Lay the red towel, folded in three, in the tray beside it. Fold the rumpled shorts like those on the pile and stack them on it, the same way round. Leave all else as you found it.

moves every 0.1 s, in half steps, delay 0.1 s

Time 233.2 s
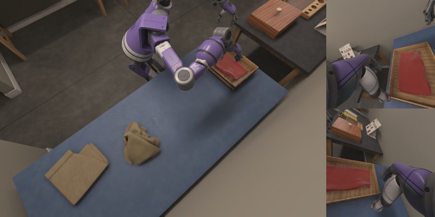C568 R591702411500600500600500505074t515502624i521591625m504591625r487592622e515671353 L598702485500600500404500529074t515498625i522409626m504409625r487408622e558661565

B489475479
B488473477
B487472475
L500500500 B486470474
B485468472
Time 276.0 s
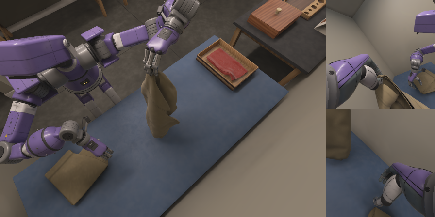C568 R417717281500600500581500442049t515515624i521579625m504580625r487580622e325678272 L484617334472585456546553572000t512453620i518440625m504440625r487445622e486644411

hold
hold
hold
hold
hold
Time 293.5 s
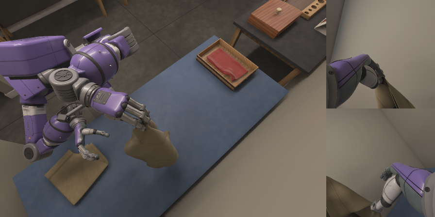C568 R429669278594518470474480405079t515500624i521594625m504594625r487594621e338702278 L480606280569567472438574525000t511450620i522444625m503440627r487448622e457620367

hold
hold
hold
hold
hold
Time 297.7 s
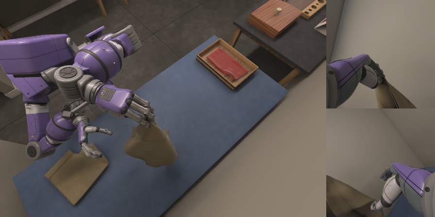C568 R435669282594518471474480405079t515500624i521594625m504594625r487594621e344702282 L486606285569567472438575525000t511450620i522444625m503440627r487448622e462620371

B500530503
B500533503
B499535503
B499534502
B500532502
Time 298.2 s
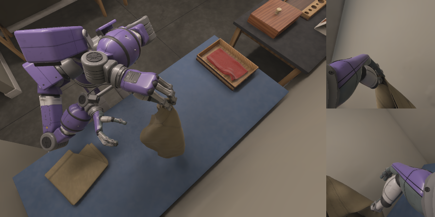C568 R448669293594519472475480405079t515500624i521594625m504594625r487594621e355702290 L499607296569567472438574524000t511450620i522444625m503440627r487448622e473620381

B500529503
B500525503
B500520502
B500514501
B500507500
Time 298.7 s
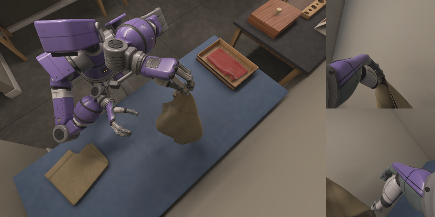C568 R461669303594519472476480405079t515500624i521594625m504594625r487594621e369702301 L512606307569567473438574524000t511450620i522444625m503440627r487448622e486620393

hold
hold
hold
hold
hold
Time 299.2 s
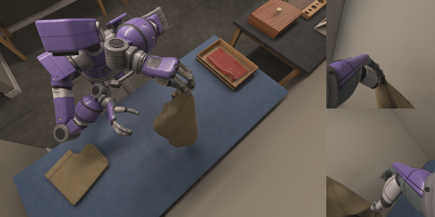C568 R461669303594518472476480405079t515500624i521594625m504594625r487594621e369702301 L511606307569567473438574524000t511450620i522444625m503440627r487448622e486620393

hold
hold
hold
hold
R499500496499498502500 L501498503
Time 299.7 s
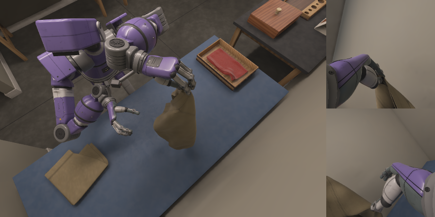C568 R461669303594518472476480405079t515500624i521594625m504594625r487594621e370702301 L512606307569567473438574524000t511450620i522444625m503440627r487448622e487620393

R499502489499496504500m500499500 L503498505
R497506482498494508500 L505498510
R496508474496492513500t500502500i500499500r500499500 L510500516500498500500
R494510465493488517500m500499500 L514500521
R493512460492486519500t500502500i500498500m500498500r500497500 L518498524500498500500
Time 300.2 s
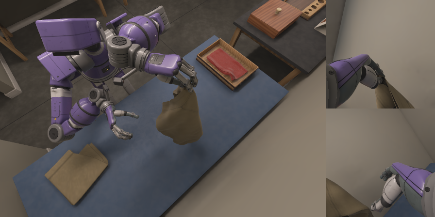C568 R460671298594525477483476404077t515501624i521593625m504593625r487594621e363700300 L514607309570567473438575523000t511450620i522444625m503440627r487448622e488620394

R490514457494486521500t500505500i500497500 L520498525
R488516459493484523500t500502500m500497500r500497500 L521498527500498500500
R487516462491484522500t500505500i500497500e439460500 L520500529
R487514462492484520500t500501500m500498500r500498501 L522500530500498500500
R486516464494484521500 L522498530500496500500
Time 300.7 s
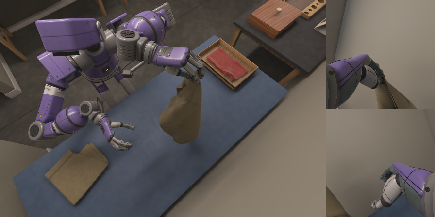C568 R457676287589544489505467406068t515506624i521589625m504590625r487590621e344689300 L520607317570567474437575522000t511450620i522444625m503440627r487448622e494622402

R483518466493484523500t500501500i500498500m500498500r500498500 L522500530e513498527
R483518467491484522500 L522500530502498501500
R482516471491484522500i500498500m500497500r500498500 L522498532502498501500
R480516471493484523500t500505500i500497500m500499500 L523498532500498500500
R479520473494484521500t500502500m500498500r500498500 L523500532500498500500
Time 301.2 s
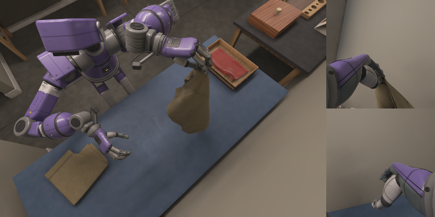C568 R452682279578562499527464410064t515508624i521586625m504587625r487587622e334682302 L527607326571567476437575521000t511450620i522444625m503440627r487448622e499622409

R480520475494484521500t500505500i500497500 L523500532
R480520477493486523500t500501500i500499500m500497500r500498500 L523500532500498500500
R478518476491486522500 L523500532500496500500
R477520478491484522500r500498500 L525500535e511504531
R476520482492484520500 L525500535e512504535
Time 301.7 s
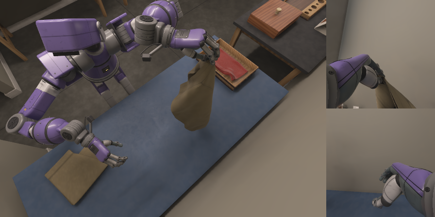C568 R446687273565576504544466417058t515511624i520584625m504584625r487585622e331678303 L533607334571567478436574520000t511450620i522444625m503440627r487448622e502624415

R474520484492484520500 L525500535500498500500e513508533
R473524487493484523500i501499500m500499500r500499500 L525500535e511510531
R470524489493484523500t500501500i501498500r500499500 L527500535500498500500e514516529
R469524492493484523500t500505500i500497500 L528500538
R466524496491484522500t500502500i500499500m500498500r500499500 L527502540500498500500
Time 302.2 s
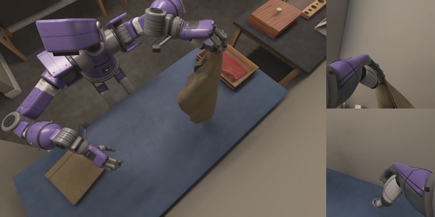C568 R438694269548588507563472427057t515511624i521582625m504583625r487583622e329675304 L540607343571567479436574519000t511450620i522444625m503440627r487448622e506627424

R465524500491484522500t500504500i500498500m500499500r500499500 L526500539500498500500
R463526499493484523500t500499500i500499500m500498500r500498500 L527502540e516524524
R461526503494484521500t500499500m500499500r500499500 L528502538500498500500e516528524
R461528505493484523500t500499500m500499500r500499500 L530504539e510520528
R458530508493484523500 L527502540500498500500
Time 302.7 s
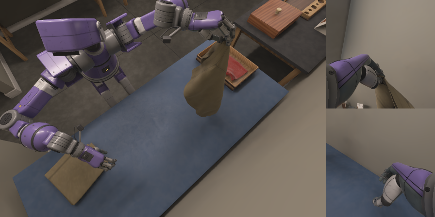C568 R426702270525597506579483441053t515513624i521581625m504581625r487582622e325674306 L549608355572567480436574518000t511450620i522444625m503440627r487448622e511634433

R457528510492484520500r500499500 L527500542500498500500
R457528512492486520500t500505500i500497500m500499500r500499500 L527502540500498500500
R457526512494486521500t500501500i500499500r500499500 L527502540500498500500
R463524512494488519500t500504500i500498500m500499500r500499500 L523502532
R470520510495490515500t500499500i500501500 L519502527
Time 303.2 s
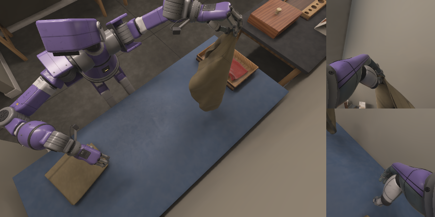C568 R415709273507600502588495453049t515515624i521579625m504580625r487581622e321672308 L556609365572567481435574517000t511450620i522444625m503440627r487448622e512637440

R479514506497492510500 L513500519500498500500
R486508504498496506500t500498500 L507498511
R493504502 L503500505
hold
hold
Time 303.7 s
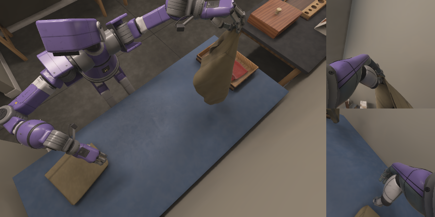C568 R410712274501600500590499457050t515514624i521580625m504580625r487580622e319672310 L559609368572567482435574517000t511450620i522444625m503440627r487448622e512639443

hold
hold
hold
hold
hold
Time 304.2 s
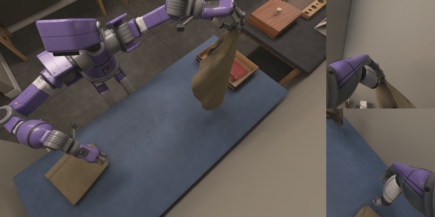C568 R410712274501600500590499457050t515514624i521580625m504580625r487580622e319672310 L559609368572567482435574517000t511450620i522444625m503440627r487448622e512639443

hold
hold
hold
hold
hold
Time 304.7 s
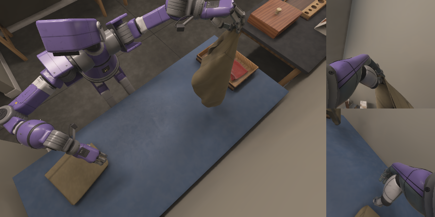C568 R410712274501600500590499457050t515514624i521580625m504580625r487580622e319672310 L559609368572567482435574517000t511450620i522444625m503440627r487448622e512639443

hold
hold
hold
hold
hold
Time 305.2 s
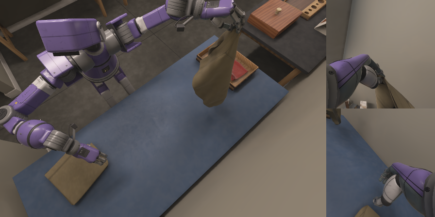C568 R410712274501600500590499457050t515514624i521580625m504580625r487580622e319672310 L559609368572567482435574517000t511450620i522444625m503440627r487448622e512639443

hold
hold
hold
hold
hold
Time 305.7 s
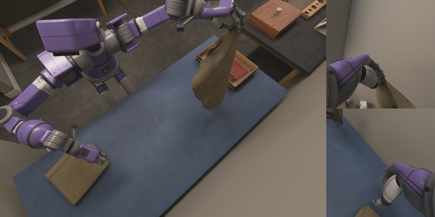C568 R410712274501600500590499457050t515514624i521580625m504580625r487580622e319672310 L559609368572567482435574517000t511450620i522444625m503440627r487448622e512639443

hold
hold
hold
hold
hold
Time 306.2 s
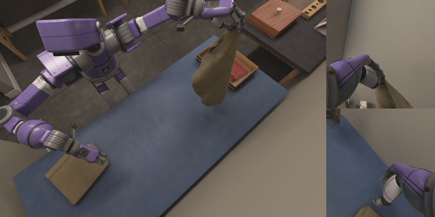C568 R410712274501600500590499457050t515514624i521580625m504580625r487580622e319672310 L559609368572567482435574517000t511450620i522444625m503440627r487448622e512639443

hold
hold
hold
hold
hold
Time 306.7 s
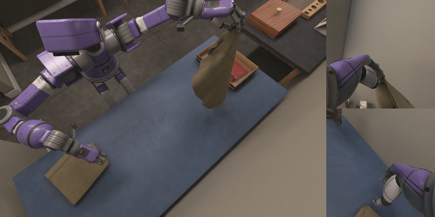C568 R410712274501600500590499457050t515514624i521580625m504580625r487580622e319672310 L559609368572567482435574517000t511450620i522444625m503440627r487448622e512639443

hold
hold
hold
hold
hold
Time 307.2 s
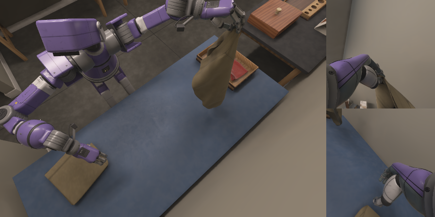C568 R410712274501600500590499457050t515514624i521580625m504580625r487580622e319672310 L559609368572567482435574517000t511450620i522444625m503440627r487448622e512639443

hold
hold
hold
hold
hold
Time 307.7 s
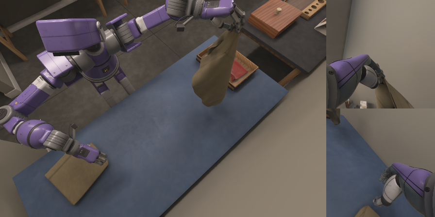C568 R410712274501600500590499457050t515514624i521580625m504580625r487580622e319672310 L559609368572567482435574517000t511450620i522444625m503440627r487448622e512639443

hold
hold
L498504499
L496510499
L494522498500502500500
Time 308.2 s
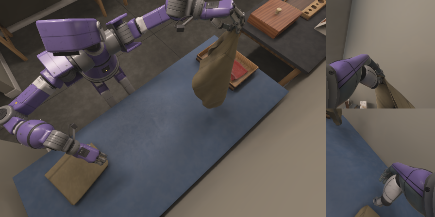C568 R410712274501600500590499457050t515514624i521580625m504580625r487580622e319672310 L559610368572567482435574517000t511450620i522444625m503440627r487448622e513639443

L493534496
L489548495501502503500
L485556493501502504500
L482560490501502504500
L483560488501502503500
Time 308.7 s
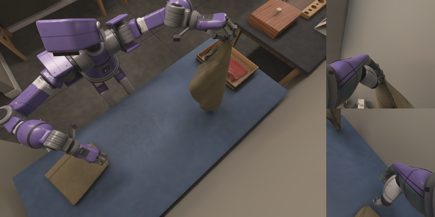C568 R410712274501600500590499457050t515514624i521580625m504580625r487580622e319672310 L556622367570568480434573518000t511450620i522444625m503440627r487448622e514644446

L481560488501502503500
L479562487501502503500e503516509
L479558487501502503500e503512505
L477556487503502503500e503510499
L476558484505500504500
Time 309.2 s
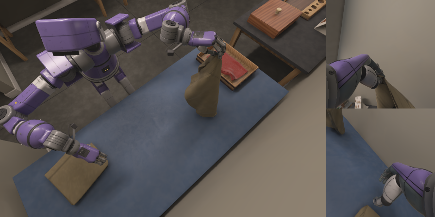C568 R410712274501600500590499457050t515514624i521580625m504580625r487580622e319672310 L550641363569570480433571521000t511450620i522444625m503440627r487448622e515650448

L474556482503500503500
L474554482503500503500
L472556481503500503500
L470556480503500503500
L470556480505500504500
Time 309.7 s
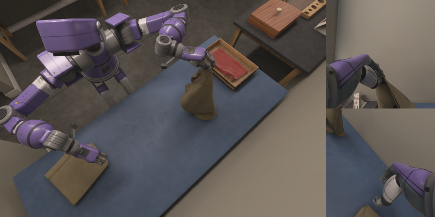C568 R410712274501600500590499457050t515514624i521580625m504580625r487580622e319672310 L543655359567572482432570522000t511450620i522444625m503440627r487448622e517653444

L471556479505500504500e504506472
L469554478503500503500e504506468
L469552478503500503500e504508466
L467554477503500503500e504510461
L467554477503498503500e503512457
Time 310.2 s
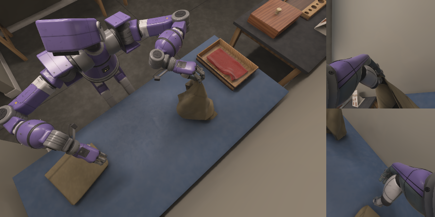C568 R410711274501600500590499457050t515514624i521580625m504580625r487580622e319671310 L534671352565574485430567525000t511450620i522444625m503440627r487448622e518656434

L467554477505500504500e501516456
L467550477e500512460
L467550477503500503500
L467554477505500504500
L467552477e497520455
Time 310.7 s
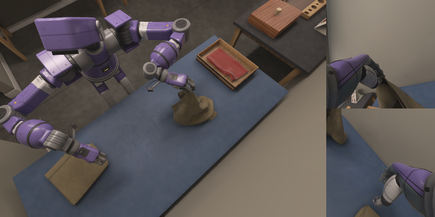C568 R410712274500600500590500457050t515514624i521580625m504580625r487580622e319671310 L524686347563577488428564528000t511450620i522444625m503440627r487448622e518661422

L465548477503502503500e491494453
L465548477505502504500e486474450
L466546475e482472444
L466552475505500504500e480482442
L464548474505502504500e477486440
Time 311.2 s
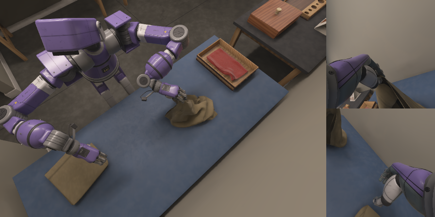C568 R410712274501600500590499457050t515514624i521580625m504580625r487580622e319671310 L515700340562578490427561530000t511450620i522444625m503440627r487448622e514657408

L463548476503502503500e476496442
L462548476503502503500e477506445
L462548474505502504500e473512444
L462546474505502504500e471514445
L460546473503502503500e472516449
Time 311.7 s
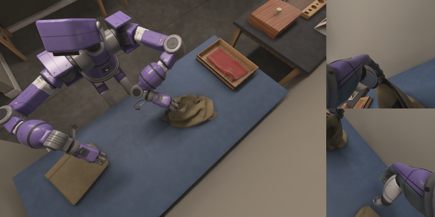C568 R410712274501600500590499457050t515514624i521580625m504580625r487580622e319672310 L504713333560580492426558534000t511450620i522444625m503440627r487448622e507658393

L460546473503502503500e471522451
L461544471503500503500e470524453
L460546473505500504500e471530458
L461540471503502503500e468528461
L459540471505502504500
